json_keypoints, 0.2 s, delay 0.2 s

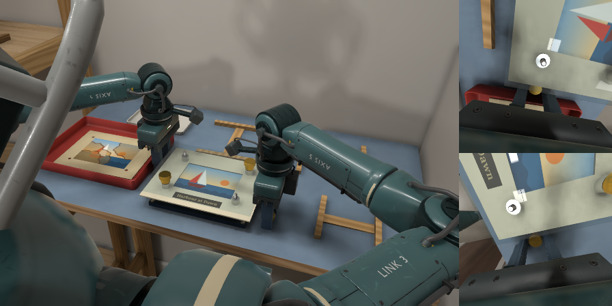R 473 -187 13, 0 0 -100, 100 -1 0, 32. L 562 86 12, -1 0 -100, -100 1 1, 27. Base. Camera -81 -269 546, 79 24 -57, 30 -95 2
{"right": {"points": [472.9, -186.6, 132.9, 447.0, -187.0, 12.8, 499.2, -187.4, 12.9]}, "left": {"points": [562.4, 86.3, 132.2, 538.2, 86.3, 12.3, 585.3, 85.8, 12.0]}, "base": [0.0, 0.0, 0.000]}

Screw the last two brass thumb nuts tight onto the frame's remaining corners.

{"right": {"points": [472.9, -186.7, 137.4, 452.4, -187.1, 17.3, 493.8, -187.4, 17.4]}, "left": {"points": [562.5, 86.4, 137.2, 541.3, 86.3, 17.3, 582.1, 85.8, 17.0]}, "base": [0.2, 0.0, 0.000]}
